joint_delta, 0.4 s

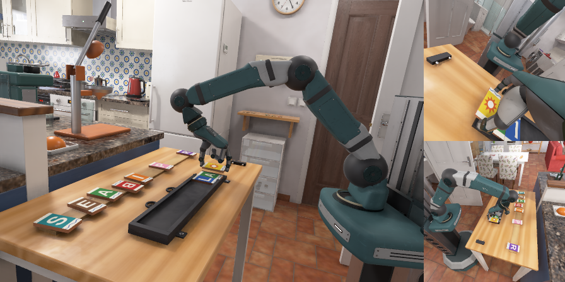R joints 7 36 79 103 -167, 502 -76 39, -4 -13 -99, -96 30 0, 48, tips 15 4 124, 16 89 125, 6 45 63. Torso joints 480. Camera 512 761 308, 1 -98 -22, -99 -3 10

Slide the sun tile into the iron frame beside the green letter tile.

R500504500497499485t500510500i500490500m500500500
